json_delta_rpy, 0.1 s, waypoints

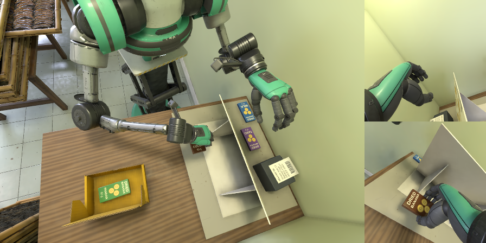R 431 -64 966, 0 0 -100, 29 96 0, 51, tips 15 14 124, 21 80 125, 4 81 125, -13 80 121, -28 77 109. L 541 42 1223, 70 -11 -71, -70 12 -71, 42, tips 14 -19 124, 21 -75 125, 4 -75 125, -12 -76 122, -27 -78 109. Base. Camera 537 -296 1606, -28 32 -91, 55 83 12

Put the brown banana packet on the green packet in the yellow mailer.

{"right": {"position": {"x": -0.4, "y": 0.2, "z": 2.7}, "rotation": {"roll": 0.0, "pitch": 0.2, "yaw": 0.1}, "grip": 0.39, "thumb": {"thumb_x": 0.1, "thumb_y": 13.1, "thumb_z": -1.4}, "index": {"index_x": -0.1, "index_y": -8.2, "index_z": -0.7}, "middle": {"middle_x": 0.0, "middle_y": -3.7, "middle_z": -0.7}, "ring": {"ring_x": 0.2, "ring_y": -1.3, "ring_z": -0.2}, "little": {"little_x": -0.1, "little_y": 0.1, "little_z": 0.0}}, "left": {"position": {"x": 0.1, "y": 0.0, "z": -0.2}, "thumb": {"thumb_x": -0.1, "thumb_y": -0.1, "thumb_z": 0.0}, "index": {"index_x": 0.0, "index_y": 0.9, "index_z": 0.3}, "middle": {"middle_x": 1.0, "middle_y": 0.1, "middle_z": 0.3}, "ring": {"ring_x": 0.0, "ring_y": 0.2, "ring_z": 0.0}, "little": {"little_x": 0.0, "little_y": 0.2, "little_z": 0.0}}, "base": {"forward": 0.1, "left": 0.1, "turn_left": 0.0}}
